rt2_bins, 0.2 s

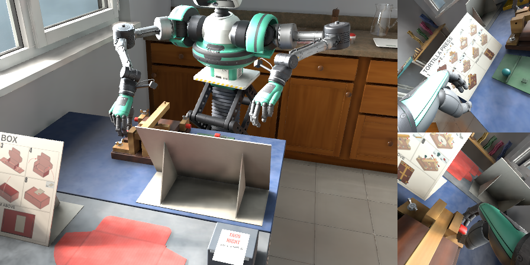R 636 -97 869, 0 0 -100, 97 26 0, 24, tips 14 27 124, 22 66 125, 6 66 125, -10 42 57, -22 41 52. L 470 380 966, 1 0 -100, -98 21 0, 30, tips 15 -24 124, 24 -69 125, 6 -69 126, -10 -40 66, -22 -39 59. Base. Camera 1609 800 1542, -76 -45 -46, -51 86 0

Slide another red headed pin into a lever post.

0 128 128 128 128 128 128 173 129 128 128 129 130 128 128 128 128 128 127 131 127 127 131 128 128 128 128 128 128 175 128 128 128 128 128 128 128 128 128 128 128 128 128 128 128 128 128 128
